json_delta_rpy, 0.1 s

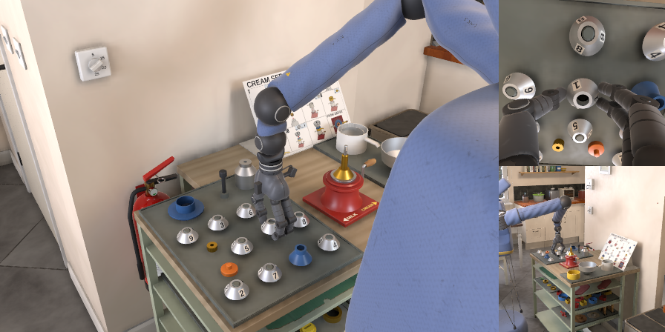R 647 80 51, 0 0 -100, -98 -20 0, 53, tips 0 -38 177, 15 37 178, -15 37 178. Base. Camera -289 521 849, 80 -33 -51, -39 -92 -3

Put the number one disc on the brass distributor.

{"arm": {"position": {"x": 3.2, "y": -11.0, "z": 18.1}, "grip": 0.25}}
